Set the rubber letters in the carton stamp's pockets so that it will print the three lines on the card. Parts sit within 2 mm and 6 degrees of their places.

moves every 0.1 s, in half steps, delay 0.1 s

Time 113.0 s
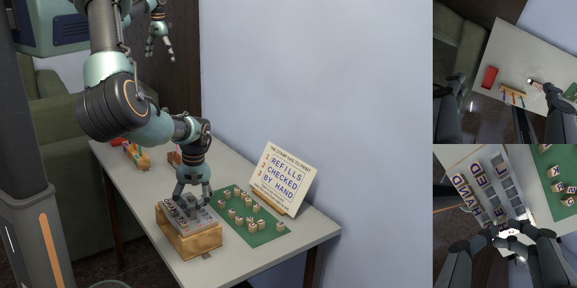C526 R482651456497600500599503512002t500481645i512513645m488488628e454553393 L437588643500600500579500438126t500575645i512426647m488426647e389546582

R499518499
R499518499
R497514500
R499510499
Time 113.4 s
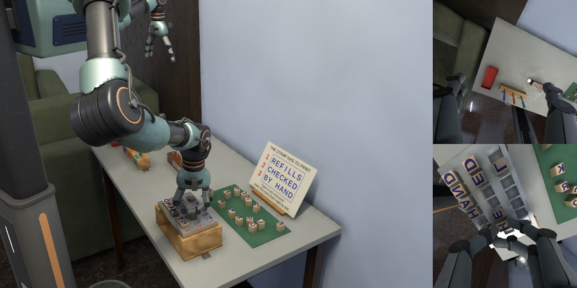C526 R482655457497600500599503512002t500482645i512513645m488488628e451557395 L437588643500600500579500438126t500575645i512426647m488426647e389546582

R499504499
hold
hold
Rt500499501i500504500
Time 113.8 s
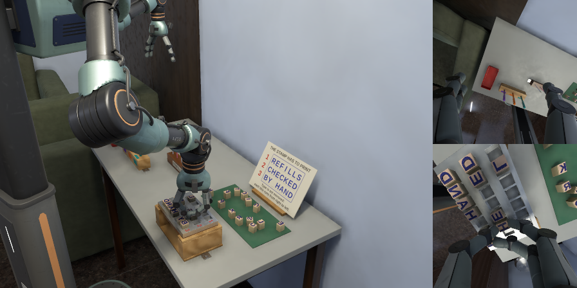C526 R482656456497600500599503512002t500482645i512513645m488488628e451557396 L437588643500600500579500438126t500575645i512426647m488426647e389546582

Ri500503499
Ri500503499
Ri500504500
Rt500499500i500503501
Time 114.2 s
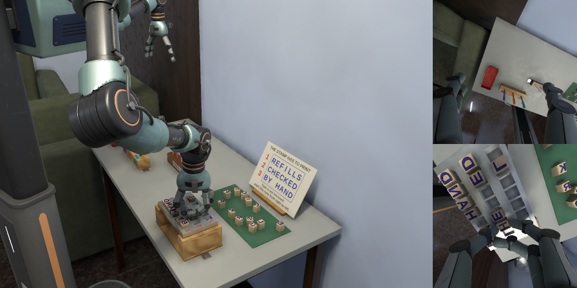C526 R482656457497600500599503512004t500481646i512517645m488488628e451557396 L437588643500600500579500438126t500575645i512426647m488426647e389546582

Rt500499499i500501501
hold
hold
hold
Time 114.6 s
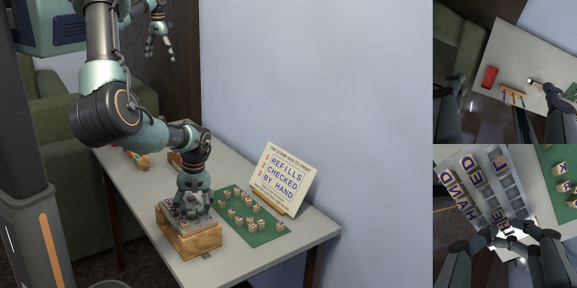C526 R482656456497600500599503512005t500481645i512518645m488488628e451557396 L437588643500600500579500438126t500575645i512426647m488426647e389546582

R499486499t500501500
R499472501
R506464511501498499500t500501501
R515466522t500500501i500500501
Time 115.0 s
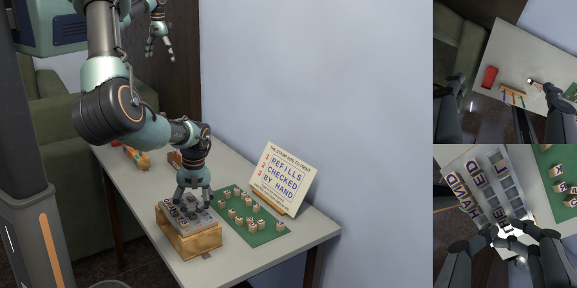C526 R483651457498600501599502513005t500481645i512518645m488488628e454554394 L437588643500600500579500438126t500575645i512426647m488426647e389546582

R533478544500498500500
R552492568500498500500
R561502582500496500500
R567510590500494497500
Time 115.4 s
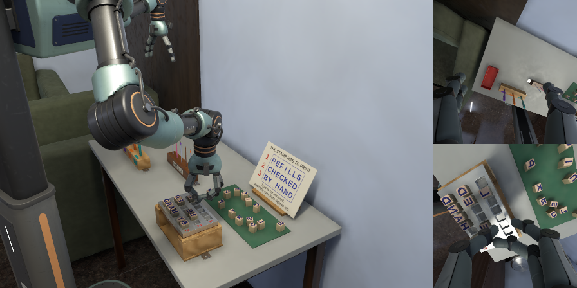C526 R493649471498600501599502515005t500481646i512518646m488488628e457564405 L437588643500600500579500438126t500575645i512426647m488426647e389546582

R567520590
R565530586500496497500
R562536583500494497500
R564538584500494497500
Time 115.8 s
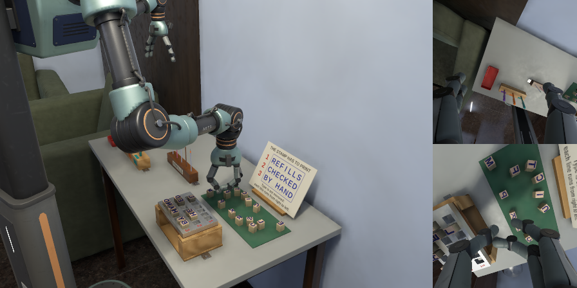C526 R508655490499600500598501518005t500481646i512518646m488488628e460578430 L437588643500600500579500438126t500575645i512426647m488426647e389546582

R561534579500496497500
R553532572500496497500
R540530555
R530528541501498499500
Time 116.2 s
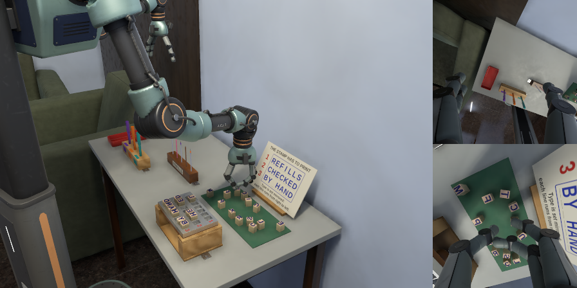C526 R520663506499600500598501521005t500481646i512518646m488488628e466580452 L437588644500600500579500438126t500575645i512426647m488426647e389546582

R515522519
R504516504
R500508497
hold
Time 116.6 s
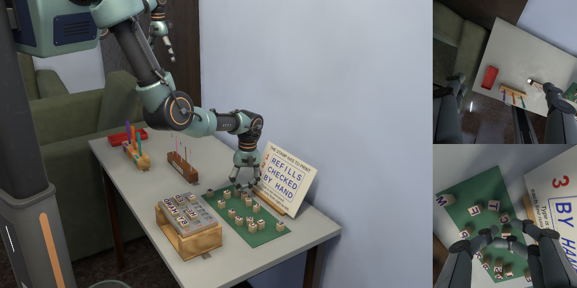C526 R522667509500600500598500522005t500481646i512518646m488488628e468579457 L437588643500600500579500438126t500575645i512426647m488426647e389546582

hold
hold
hold
R499504501
R497510503
